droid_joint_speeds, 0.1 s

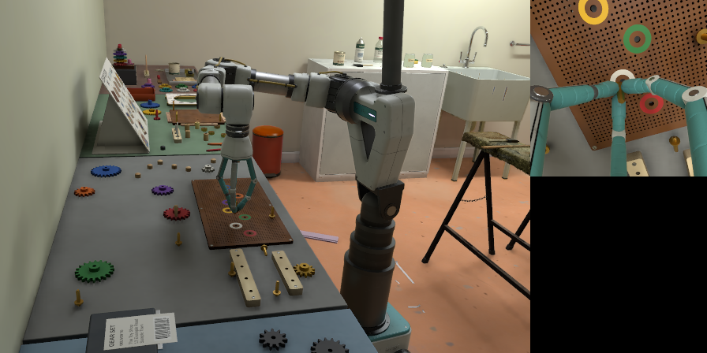R joints 104 25 -91 101 -84 90 131, 479 17 61, -1 1 -100, -56 83 1, 5, tips 0 -6 199, 9 5 199, -8 5 199. Torso joints 244. Base. Camera 854 1130 625, -35 -86 -37, -93 36 6

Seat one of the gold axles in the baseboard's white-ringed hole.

[-0.03, -0.01, 0.01, -0.02, 0.01, -0.04, -0.01, 1.00, 0.000, 0.000, 0.000, 0.000, 0.000, 0.000, 0.000, 0.000, 0.000, 0.000, 0.000, 0.000, 0.00]
